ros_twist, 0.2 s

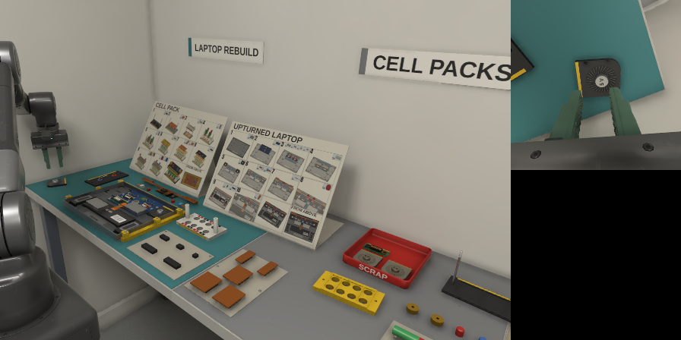R 409 609 80, 4 8 -100, -93 36 -1, 29. Base. Camera -93 -727 553, 73 59 -35, 64 -77 3

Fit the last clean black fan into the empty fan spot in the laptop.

twist: {linear: {x: -0.019, y: 0.058, z: -0.104}, angular: {x: 0.02, y: 0.01, z: -0.02}}
gripper: {position: 0.029}
cmd_vel: {linear: {x: 0.000, y: 0.000}, angular: {z: 0.00}}
